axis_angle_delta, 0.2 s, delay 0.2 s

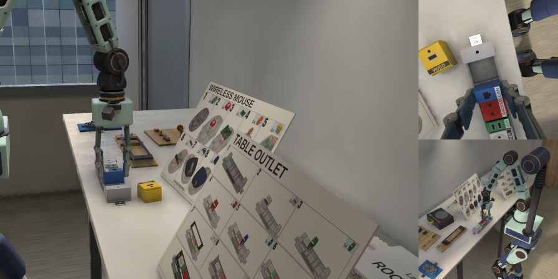R 348 41 59, 0 0 -100, -100 2 0, 50. Base. Camera 142 -1212 502, 34 90 -27, 94 -34 3

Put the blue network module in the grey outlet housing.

position: 0.0 0.0 -0.4; rotation: -0.15 -0.98 -0.08 0.1; gripper: 4.0
base: 0.0 0.0 0.0
